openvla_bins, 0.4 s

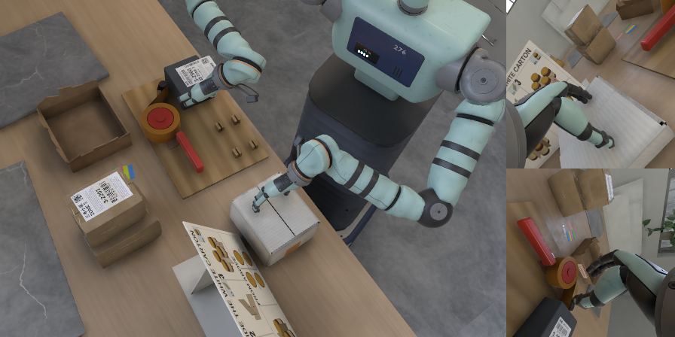R -149 -186 1337, -32 3 95, -86 41 -30, 46, tips 12 10 105, 18 68 106, 3 69 105. L 46 79 1292, -9 48 87, 87 -38 31, 76, tips 13 5 104, 18 -83 106, 4 -84 105. Base. Camera 1282, 8 -47 -88

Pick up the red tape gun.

128 128 128 128 128 128 146 128 128 128 128 128 128 128 128 128 126 125 130 128 128 132 193 128 127 128 128 128 128 128 128 128 130 125 132
